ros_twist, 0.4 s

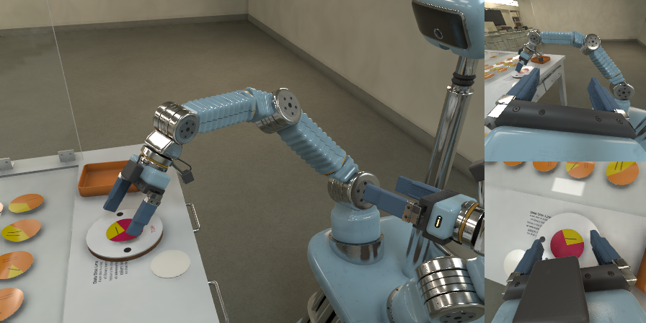R 699 -41 830, 60 27 -76, 41 -91 0, 94. L 252 191 962, 42 -91 -7, -88 -39 -26, 94. Camera 648 687 1362, -23 -83 -51, -96 27 -1

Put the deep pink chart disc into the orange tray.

right_twist: {linear: {x: 0.007, y: 0.004, z: -0.023}, angular: {x: 0.00, y: 0.00, z: 0.00}}
right_gripper: {position: 0.094}
left_twist: {linear: {x: 0.000, y: 0.000, z: 0.000}, angular: {x: 0.00, y: 0.00, z: 0.00}}
left_gripper: {position: 0.094}
